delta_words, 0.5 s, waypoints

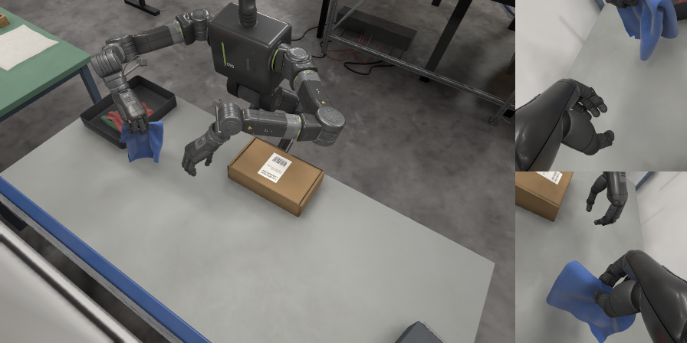R -360 846 802, -3 100 2, 63 3 -77, 0, tips 15 43 122, 18 59 126, 4 58 125, -13 53 121, -28 54 110. L -161 891 682, 0 100 1, 96 0 28, 30, tips 15 -24 124, 21 -69 125, 4 -70 126, -12 -70 121, -27 -72 109. Base. Camera 1883, 2 80 59, 100 -3 0

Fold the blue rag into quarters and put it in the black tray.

R left 63 up 9 away 16 tipnear 2 cw 15 tipright 1t504524488i502482493m500492496r500500500l500500500 L right 0 close 1t500500500i499500501m500500500r500501500l499500500 B500500500
